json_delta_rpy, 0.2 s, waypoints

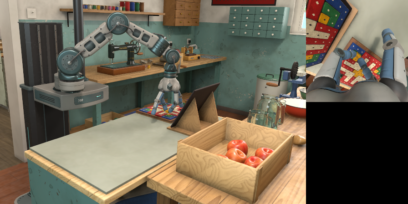R 494 271 71, -1 0 -100, -99 14 1, 12, tips 0 -16 157, 98 0 156, 0 16 158, -97 0 156. Base. Camera 1312 -853 507, -61 74 -28, 77 64 3

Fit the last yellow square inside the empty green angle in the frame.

{"arm": {"position": {"x": -8.9, "y": 57.6, "z": -10.0}, "rotation": {"roll": 0.4, "pitch": -0.3, "yaw": 4.0}, "grip": 0.00, "thumb": {"thumb_x": 0.0, "thumb_y": 6.3, "thumb_z": -2.5}, "index": {"index_x": -0.4, "index_y": 0.0, "index_z": 0.2}, "middle": {"middle_x": 0.0, "middle_y": -10.5, "middle_z": -4.9}, "ring": {"ring_x": -0.4, "ring_y": 0.0, "ring_z": 0.2}}, "base": {"forward": 0.2, "left": 0.0, "turn_left": 0.0}}
